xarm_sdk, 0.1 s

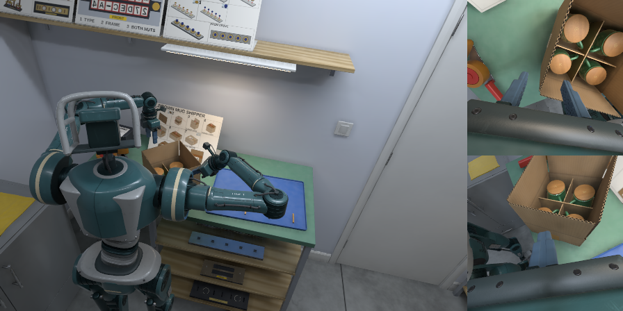R 349 -213 237, 25 70 -67, 94 -34 0, 0. L 538 39 260, 0 0 -100, -71 -71 0, 56. Base. Camera -676 -390 1104, 81 1 -59, 8 -99 10
right.set_servo_cartesian([348.8, -213.4, 237.1, -179.7, -47.8, 70.2])
right.set_gripper_position(0)
left.set_servo_cartesian([538.4, 39.0, 260.2, -179.9, -0.2, -45.0])
left.set_gripper_position(434)
base.move(0.0, 0.0, 0.0)

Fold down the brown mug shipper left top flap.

right.set_servo_cartesian([349.5, -213.0, 236.8, -179.7, -47.7, 70.2])
right.set_gripper_position(2)
left.set_servo_cartesian([538.9, 39.5, 259.8, -180.0, -0.3, -45.0])
base.move(5.2, 23.7, -2.7)
